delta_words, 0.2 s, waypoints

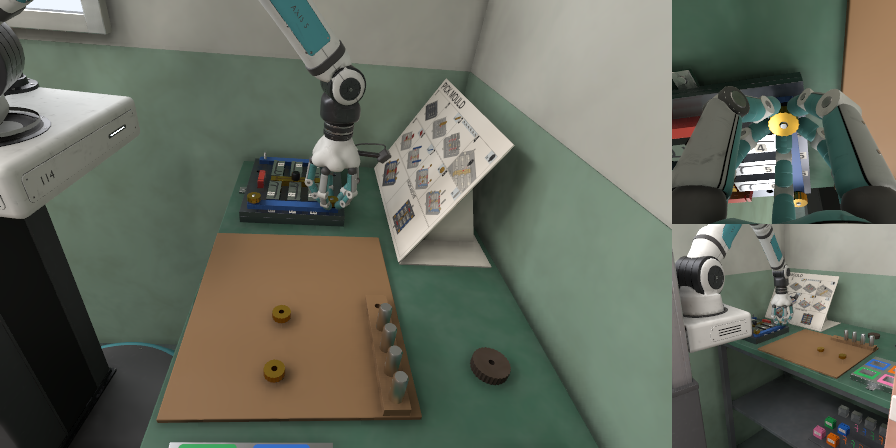R 26 447 753, -1 100 0, -87 -1 -50, 24, tips 0 -20 145, 18 -6 145, 11 16 146, -12 16 146, -20 -6 146. Base. Camera 502, 4 56 83, 100 -8 0

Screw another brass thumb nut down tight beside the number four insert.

R up 5 ccw 21 open 8t500496500i504499500m502502500r497503500l497499500 B500500500
